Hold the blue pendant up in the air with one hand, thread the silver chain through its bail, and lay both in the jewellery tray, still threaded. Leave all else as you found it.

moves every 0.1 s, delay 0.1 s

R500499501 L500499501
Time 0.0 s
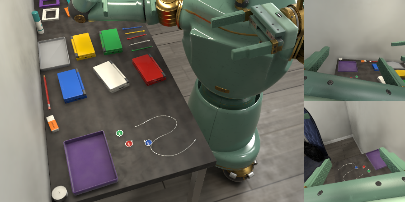C548 R485603418508533406401496490110e437641487 L535592375403512480481507598110e639624352

L499502501500501499500
L496507500500501497488
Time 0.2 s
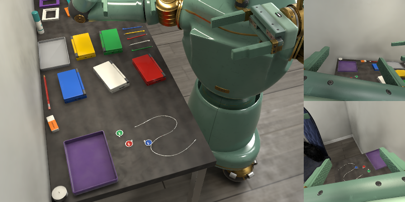C548 R485603419508533406401496490110e437641487 L535592376403513481481507598110e638624352

R501500500 L491517500500503494500
L486527500500505490489
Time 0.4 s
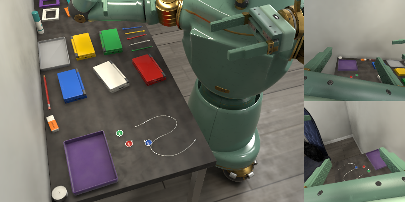C548 R485603419508533406401496490110e437641487 L533595375403517483484507598098e637625351

L482535500499506487500
L478541500499507485489
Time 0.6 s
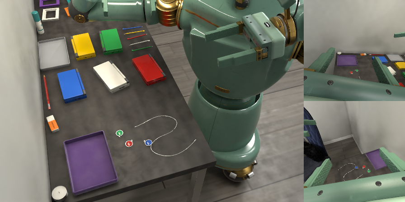C548 R485603418508533406401496490110e437641487 L528605375405529488491510599076e635626351

L477544500500508484500
L477544500500508483488
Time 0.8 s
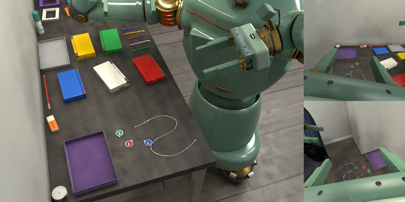C548 R485603418508533406401496490110e437641487 L524613375408538492496510599076e630627350

L478544500499508483500
L478544500499508483489
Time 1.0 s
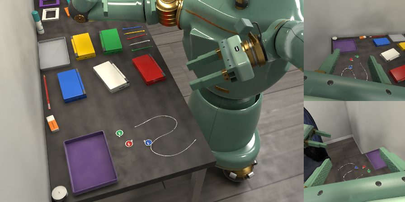C548 R485603418508533406401496491110e437641487 L519623375413550498504511599064e625628350

L479544500500507483500
L479544499500507483489
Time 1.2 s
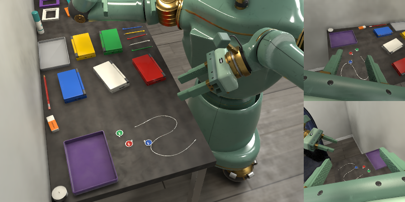C548 R485603418507533406401496491110e437641487 L512635375423563504513510599042e619628350

L479543499499508484500
L479543499499508484494
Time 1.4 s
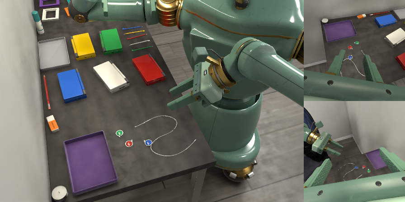C548 R485603418507533406401496491110e437641487 L509642375429570507518509598042e613629350

L478544499499507484500
L477545499499507484500
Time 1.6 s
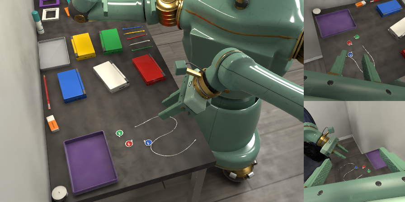C548 R485603418507533406401496491110e437641487 L503655374442580512527505596036e605629351

L479543498499506485500
L481539498499505487500
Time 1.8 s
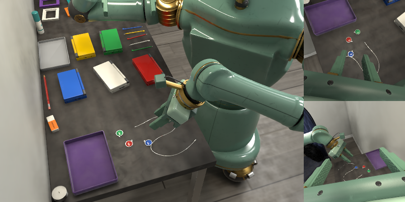C548 R485603418507533406401496491110e437641487 L499662374450585514531503595036e597630354

L485529499499504491500
L491518499499503495500
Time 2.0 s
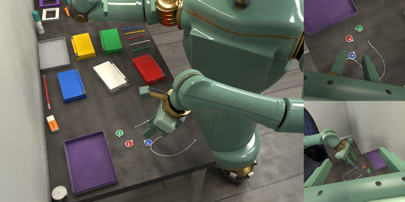C548 R485603418507533406401496491110e437641487 L495670374458589516535500594036e590631356

L496509500499501498500
L499503500500500499500
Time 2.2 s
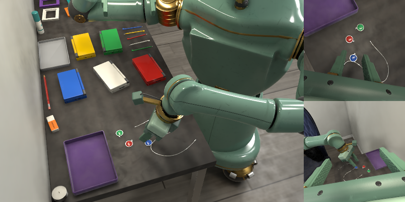C548 R485603418508533406401496491110e437641487 L494672374459590515536500593036e588632357

hold
hold
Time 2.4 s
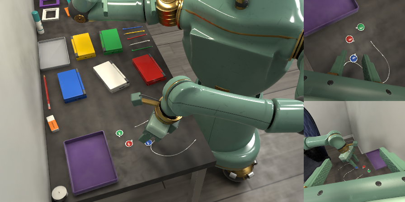C548 R485603418508533406401496490110e437641487 L494672374459590516536500593036e588632357

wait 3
L500498501
hold
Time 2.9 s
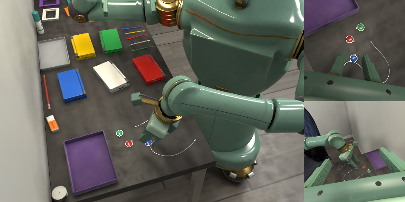C548 R485603418508533406401496490110e437641487 L494672374459590516536500593036e588631357

hold
L501500500500500500494
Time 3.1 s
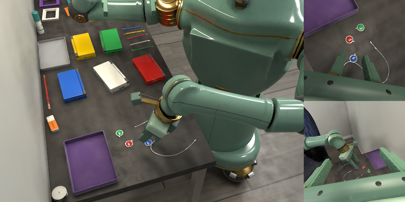C548 R485603418508533406401496490110e437641487 L494672374459590516536500593036e588631357

L501503500
L501508501
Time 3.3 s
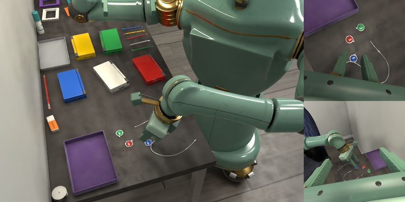C548 R485603418508533406401496490110e437641487 L494672374459590516536500593030e588632357

L502515502
L503521503
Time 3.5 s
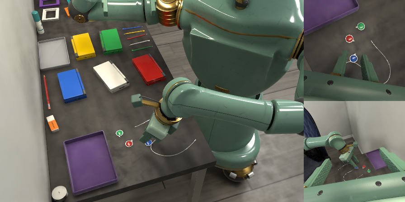C548 R485603418508533406401496490110e437641487 L495675374459590516536500593030e589634357

L503520502
L502515501
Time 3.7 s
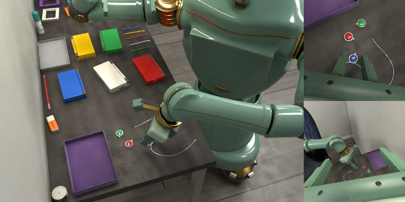C548 R485603418508533406401496490110e437641487 L495680374459590516536500593030e589636356

L501509501
L500507501
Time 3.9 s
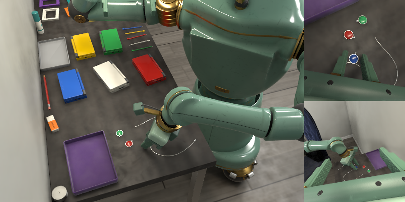C548 R485603418508533406401496490110e437641487 L495682374459590516536500593030e589638356

hold
L500503500
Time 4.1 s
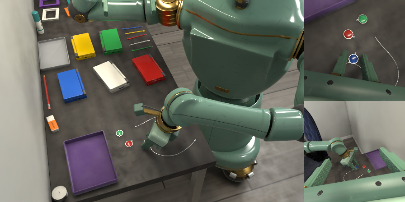C548 R485603419508533406401496490110e437641487 L495682374459590516536500593030e589638356

hold
hold
L500503500499500499496
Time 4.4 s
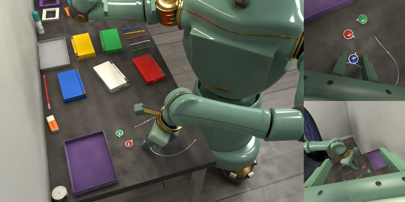C548 R485603419508533406401496490110e437641487 L495682374459590516536500593030e589638356

L500502500
L500502499500500499496
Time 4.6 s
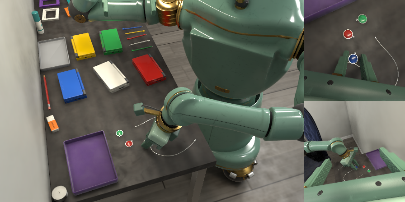C548 R485603419508533406401496490110e437641487 L495682375460590515536500593026e589638356

hold
L500502499500500500496
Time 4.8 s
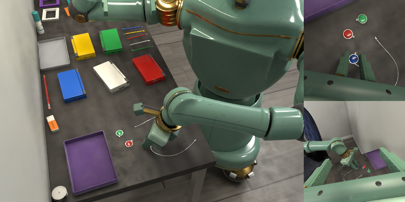C548 R485603419508533406401496490110e437641487 L495682375460590516536500593022e589638356

hold
L500502500500500500496
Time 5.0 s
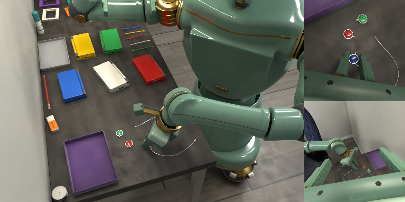C548 R485603419508533406401496490110e437641487 L495682374460590516536500593021e589638356

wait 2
L500496500501499500500
L500489501502498500500
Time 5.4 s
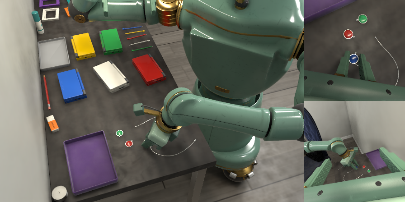C548 R485603418508533406401496490110e437641487 L495682374460590516535499594021e589638356

L500478501505497501500
L501471501509495501500
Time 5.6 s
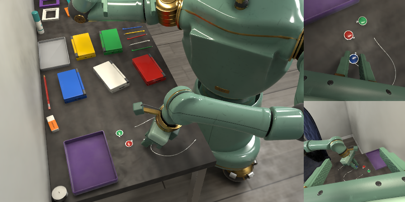C548 R485603418508533406401496490110e437641487 L495678375459589518533496594021e589636356

L503478499512493502500
L504487498514492502500
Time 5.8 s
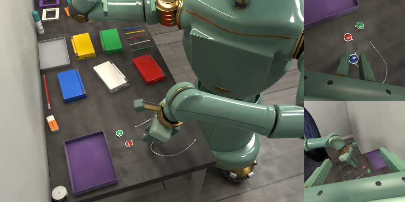C548 R485603419508533406401496490110e437641487 L496673374457587523528488595021e591635355

L505493497516491502500
L505494497516491502500
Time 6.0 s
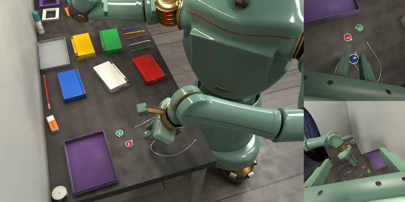C548 R485603418508533406401496490110e437641487 L497671374454583530522477595021e593638354

L505494497515491503500
L505493497515491503500
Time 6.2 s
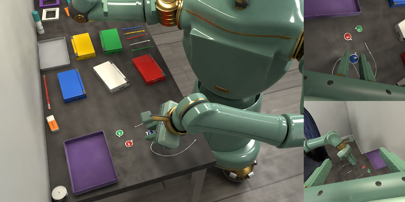C548 R485603418508533406401496490110e437641487 L498670373450579536516467593021e596641353

R501503497501501500500 L505493497516491503500
R501507492503503499490 L504494496516491502500
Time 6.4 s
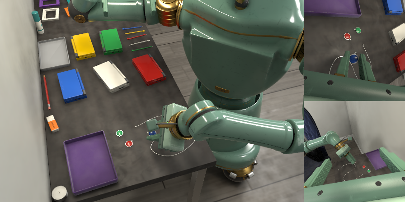C548 R485604417507534406400496492108e437641486 L499668372445571543509454588021e599645353

R500514485505505498500 L504494496516491502500
R501521478507508497489 L505493496516491503500
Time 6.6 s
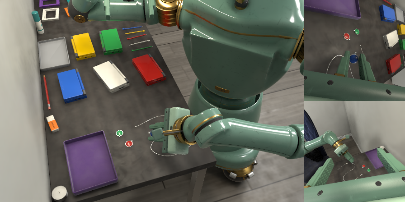C548 R485607415504537407400498494100e437639485 L500667371442567546505446584021e601648352

R501528472510510496500 L505493496515491503500
R502531469511511496490 L505493496515491502500
